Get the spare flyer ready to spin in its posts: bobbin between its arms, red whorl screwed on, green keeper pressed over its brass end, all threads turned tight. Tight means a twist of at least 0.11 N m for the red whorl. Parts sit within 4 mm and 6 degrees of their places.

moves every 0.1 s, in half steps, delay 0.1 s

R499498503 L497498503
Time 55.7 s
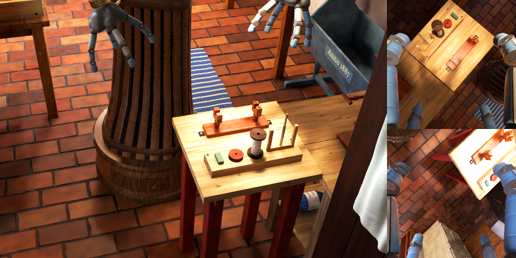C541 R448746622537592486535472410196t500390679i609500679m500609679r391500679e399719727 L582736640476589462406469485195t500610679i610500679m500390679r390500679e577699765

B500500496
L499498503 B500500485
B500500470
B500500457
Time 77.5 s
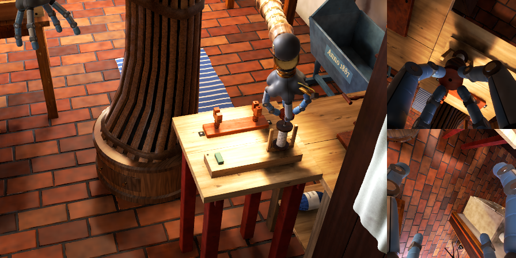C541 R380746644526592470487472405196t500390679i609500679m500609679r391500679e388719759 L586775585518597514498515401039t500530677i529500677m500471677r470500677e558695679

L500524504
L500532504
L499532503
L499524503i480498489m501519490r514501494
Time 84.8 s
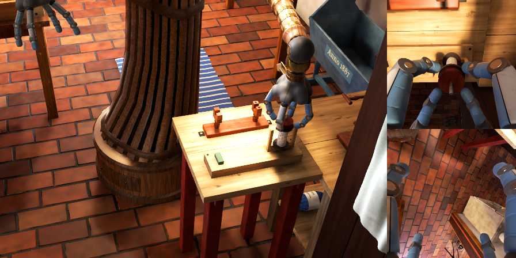C541 R380746644526592470487472405196t500390679i609500679m500609679r391500679e388720759 L587786587500600500533500595063t500541679i541500679m500458679r459500679e564694687

L499496503500406500500
L500498504500406500500e469520489
L499498503500408500500
L499500503500408500500
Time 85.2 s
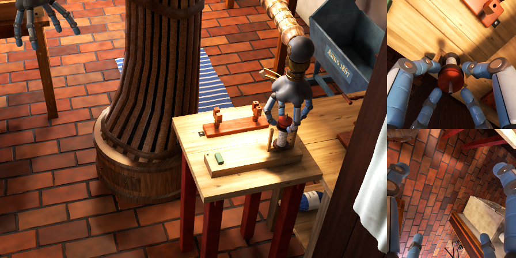C541 R380746644526592470487472405196t500390679i609500679m500609679r391500679e388719759 L587785587499600500462500593063t500541679i541500679m500458679r459500679e558698686

L500498504499406498500
L499498503499406498500e471516488
L499498503500406500500
L499498503500406500500
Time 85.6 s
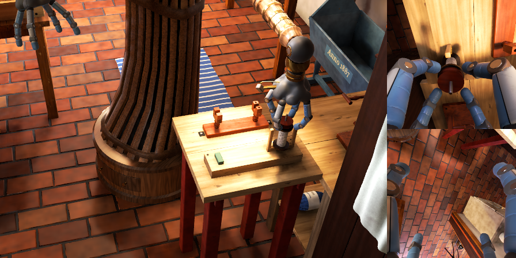C541 R380746644526592470487472405196t500390679i609500679m500609679r391500679e388719759 L588786587500600500415500552063t500541679i541500679m500458679r459500679e553701685

L499498503499406498500e475512487
L499498503499406498500
L499498503500406500500
L501496502500406500500e481508486
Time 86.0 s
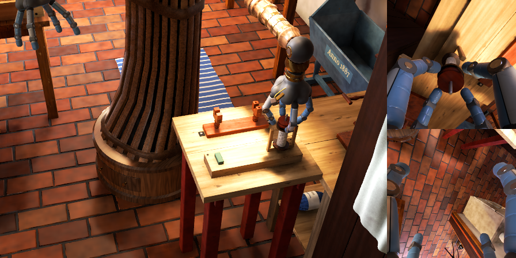C541 R380746644526592470487472405196t500390679i609500679m500609679r391500679e388719759 L588786587500600500402500482063t500541679i541500679m500458679r459500679e547704683

L500498504500406500500
L497498503500408500500
L499496503499408498500e479504487
L499498503499406498500
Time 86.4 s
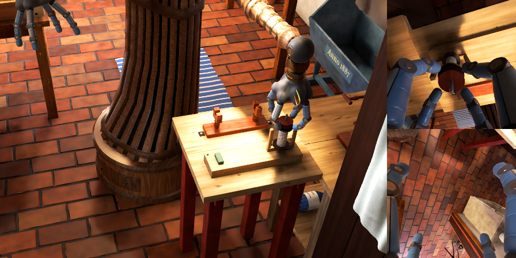C541 R380746644526592470487472405196t500390679i609500679m500609679r391500679e388719759 L588785587499600500438500422063t500541679i541500679m500458679r459500679e544706681

L499498503500406500500
L502496504500406500500e486504486
L499498503500412500500
L497498503500446500500
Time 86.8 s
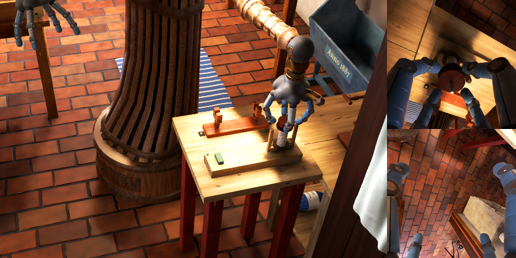C541 R380746644526592470487472405196t500390679i609500679m500609679r391500679e388719760 L588786587499600500513500401063t500541679i541500679m500458679r459500679e538708679

hold
hold
L501498502
L501498502499500498500t500497500i497500500m500504500r503500500
Lt500494500i495500500m500506500r505500500
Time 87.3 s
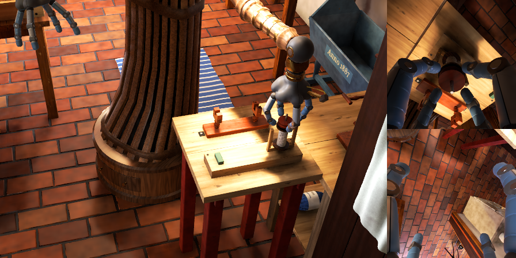C541 R380746644526592470487472405196t500390679i609500679m500609679r391500679e388719759 L588786587500600500520500402063t500541679i541500679m500458679r459500679e538708679

Li495500500m500506500r505500500
Lt500494500i495500500m500507500r505500500
Lt500494500i495500500m500506500r505500500
Lt500494500i495500500m500507499r505500500
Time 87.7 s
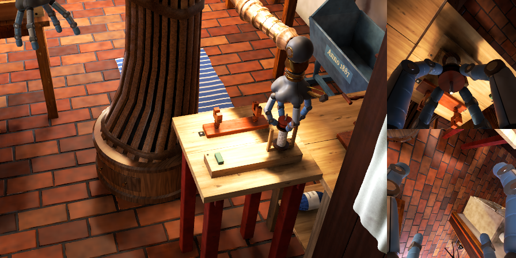C541 R380746644526592470487472405196t500390679i609500679m500609679r391500679e388719759 L587786587500600499520499402049t500534679i535500679m500465680r465500679e538708679

Lt500500499i494500500m500502499r505500500
Lt500495497i494500497m500508496r505500497
Lt500489494i486500493m500517492r513500493
Lt500483493i479500489m500524489r521500489
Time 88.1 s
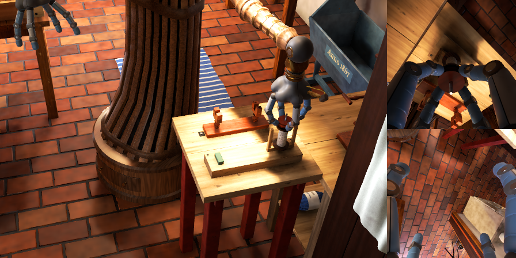C541 R380746644526592470487472405196t500390679i609500679m500609679r391500679e388719759 L588786587500600499520499402046t500533679i533500679m500467679r467500679e538708679

L499496503500502500500t500483492i478500489m500524488r522500489
L501498502500506500500t500484493m500524489r521500490
L502500504500516500500
L502498504500536500500i479500490e528488505
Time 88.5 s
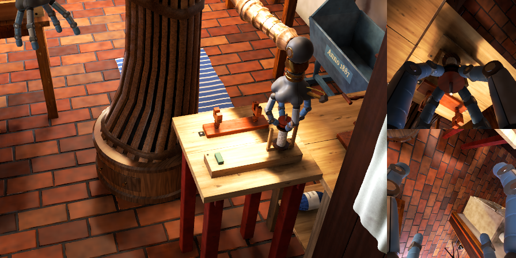C541 R380746644526592470487472405196t500390679i609500679m500609679r391500679e388719759 L588786586500600500517500401044t500531679i532500678m500468679r468500678e538708679

L502500504500556500500
L502500506500574500500
L500500504500590500500
L499500503500596500500
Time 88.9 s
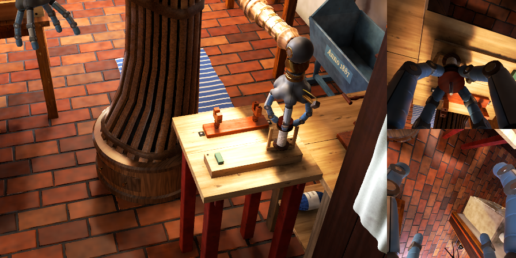C541 R380746644526592470487472405196t500390679i609500679m500609679r391500679e388719760 L588786587501600500461500408044t500531679i532500678m500468679r468500678e544705682

L499500503501598502500
L502500504501598502500e523488503
L502500504500596500500
L500500504500596500500
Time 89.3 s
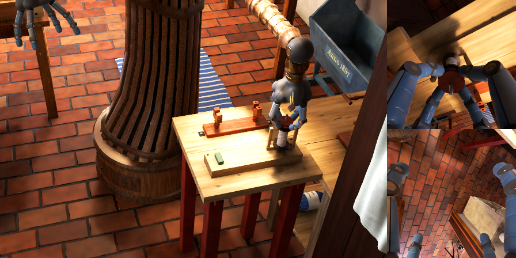C541 R380746644526592470487472405196t500390679i609500679m500609679r391500679e388719759 L588786587500600500409500459044t500532679i532500678m500468679r468500678e549703683

L502500504500596500500
L501500502501596502500e524484501
L502500504501596502500
L499500503500596500500
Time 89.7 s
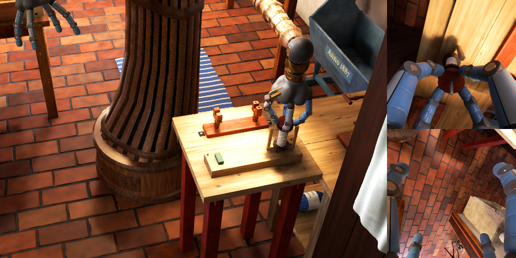C541 R380746644526592470487472405196t500390679i609500679m500609679r391500679e388720759 L588786587500600500405500531044t500532679i532500678m500468679r468500678e555700685

L502500504500596500500
L502498504500598500500
L501500502501598502500e525478498
L501500502501596502500
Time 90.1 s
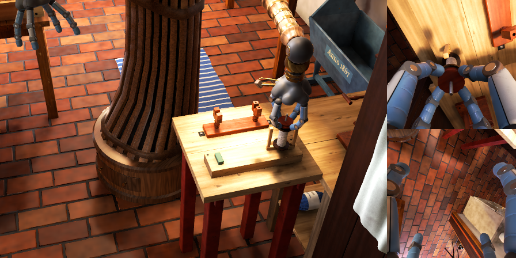C541 R380746644526592470487472405196t500390679i609500679m500609679r391500679e388719759 L588786587501600500444500583044t500532679i532500678m500468679r468500678e561696686

L499498503500596500500
L499500503500596500500
L502500504500596500500
L501498502500596500500e523474493
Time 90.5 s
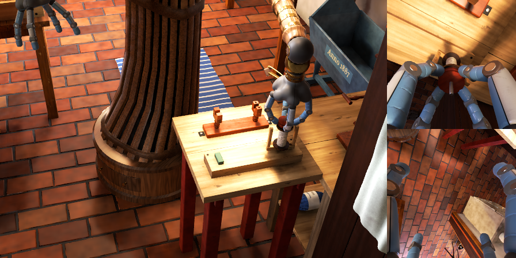C541 R380746644526592470487472405196t500390679i609500679m500609679r391500679e388720759 L588786587500600500514500599044t500531679i532500678m500468679r468500678e567691686

L499500503500598500500
L499500503500598500500
L499498503500596500500
L501500502500596500500
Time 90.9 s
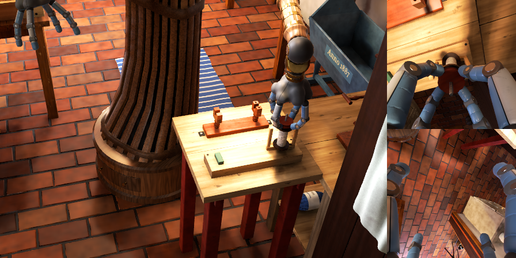C541 R380746644526592470487472405196t500390679i609500679m500609679r391500679e388719759 L588786587500600500583500556044t500531679i532500678m500468679r468500678e574684686

L501500502500596500500e516476487
L499498503500596500500
L499500503500596500500
L499500503500598500500
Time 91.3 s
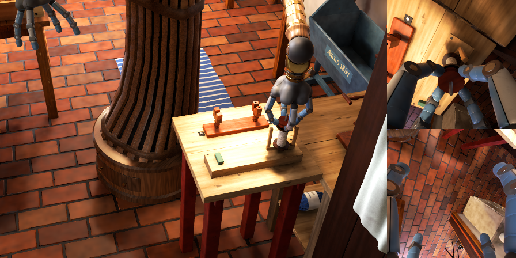C541 R380746644526592470487472405196t500390679i609500679m500609679r391500679e388719759 L588786587500600500600500495044t500531679i532500678m500468679r468500678e577679685

L499498503500598500500
L500500504500596500500
L502500504500596500500
L501498502500596500500e509482485
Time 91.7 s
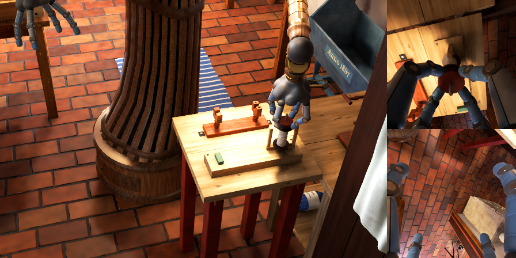C541 R380746644526592470487472405196t500390679i609500679m500609679r391500679e388719759 L588786587500600500570500428044t500531679i532500678m500468679r468500678e581673682

L501500502500590500500
L499500503500556500500
hold
hold
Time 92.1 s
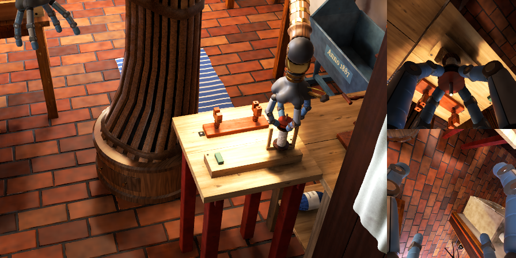C541 R380746644526592470487472405196t500390679i609500679m500609679r391500679e388720759 L588786587500600500524500403044t500531679i532500678m500468679r468500678e584669680

hold
L500496504t500492496i489500495m500512495r511500495
L500496504500496500500t500499500i499500500m500501500r501500500
L502496504500492500500t500501500i501500500m500499500r499500500
L500496504500484500500t500502500i501500500m500499500r499500500
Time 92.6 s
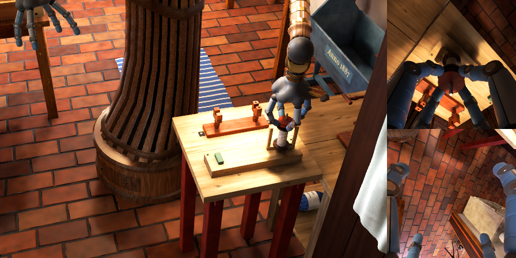C541 R380746644526592470487472405196t500390679i609500679m500609679r391500679e388720759 L588786587500600500526500404047t500533679i534500679m500466680r466500679e584669681

L499498503500464500500t500502499i502500499m500499499r499500499e480532509
L499498503500442500500t500502499i503500499m500498499r498500499
L500498504500422500500t500507500i507500500m500493500r493500500e477534507
L499496503499410498500r492500500
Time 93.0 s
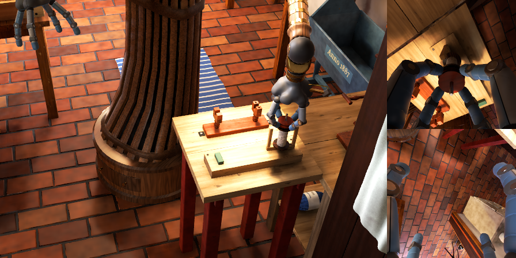C541 R380746644526592470487472405196t500390679i609500679m500609679r391500679e388719759 L588786587499600500563500422054t500537678i537500678m500463679r463500678e580675683

L499498503499404498500
L499498503500404500500r498500500
L499498503500404500500r501500500
L499500503500402500500e472532501
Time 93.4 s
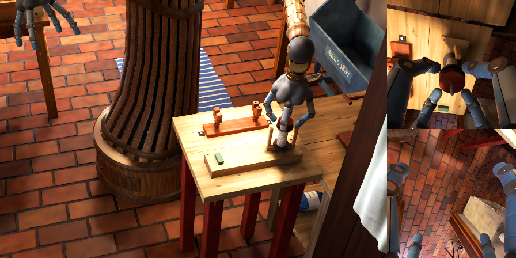C541 R380746644526592470487472405196t500390679i609500679m500609679r391500679e388719759 L588786587499600500597501476063t500541679i541500679m500459679r458500678e577680685

L499498503499402498500
L497498503499404498500
L499498503500410500500
L499498503500416500500
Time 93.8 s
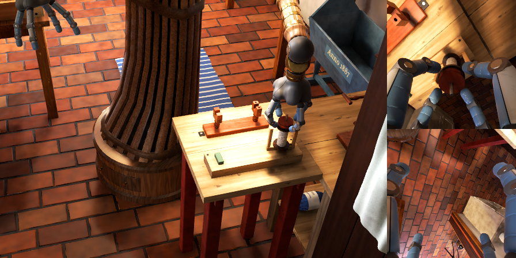C541 R380746644526592470487472405196t500390679i609500679m500609679r391500679e388719759 L588786587500600500588500548063t500541679i541500679m500459679r459500678e572686687

L501498502500416500500
L499498503500410500500
L499498503500404500500
L497498503500404500500
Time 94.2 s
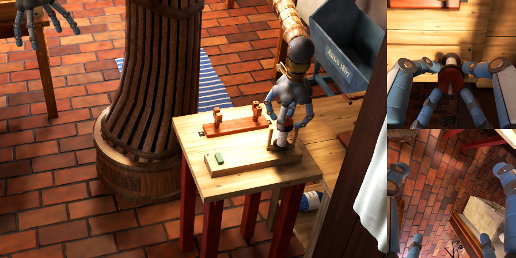C541 R380746644526592470487472405196t500390679i609500679m500609679r391500679e388719759 L588786587499600500529500596063t500541679i541500679m500459679r459500678e566692687

L499498503499404498500
L500498504499402498500
L499498503500402500500
L499498503500404500500e470520486
